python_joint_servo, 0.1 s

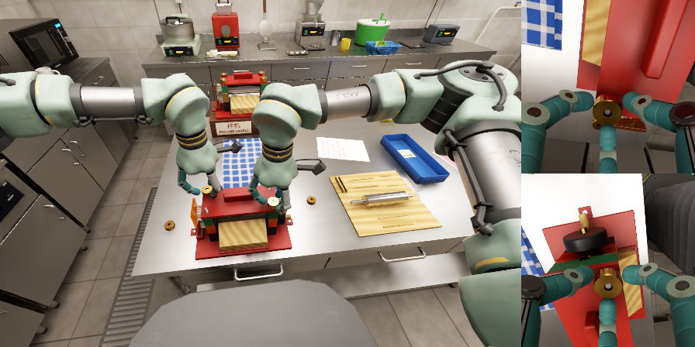R joints 102 27 -98 116 -112 100 98, 420 -81 161, 0 0 -100, -75 66 0, 33, tips 0 -24 146, 22 12 146, -22 12 146. L joints 105 25 -104 102 -107 95 -94, 479 86 160, 0 0 -100, -77 -64 0, 33, tips 0 25 147, 21 -12 147, -21 -12 146. Torso joints 384. Base. Head -7 45. Camera 108 -10 571, 70 -9 -71, -12 -99 0
right.servo_j([1.788, 0.469, -1.708, 2.016, -1.953, 1.752, 1.705])
right.gripper.move(0.033)
right.move_thumb(0.000, -0.024, 0.146)
right.move_index(0.022, 0.012, 0.146)
right.move_middle(-0.022, 0.012, 0.146)
left.servo_j([1.840, 0.435, -1.819, 1.789, -1.862, 1.664, -1.642])
left.gripper.move(0.033)
left.move_thumb(0.000, 0.025, 0.147)
left.move_index(0.021, -0.012, 0.147)
left.move_middle(-0.021, -0.012, 0.146)
torso.move(0.384)
base.move(0.000, 0.000, 0.000)
head.move(-0.121, 0.779)

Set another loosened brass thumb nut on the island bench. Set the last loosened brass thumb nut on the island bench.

right.servo_j([1.741, 0.474, -1.656, 2.024, -2.013, 1.813, 2.364])
right.move_thumb(0.000, -0.025, 0.146)
right.move_index(0.021, 0.012, 0.146)
right.move_middle(-0.021, 0.012, 0.147)
left.servo_j([1.873, 0.425, -1.870, 1.788, -1.815, 1.611, -2.301])
left.move_index(0.021, -0.012, 0.146)
left.move_middle(-0.021, -0.013, 0.146)
torso.move(0.383)
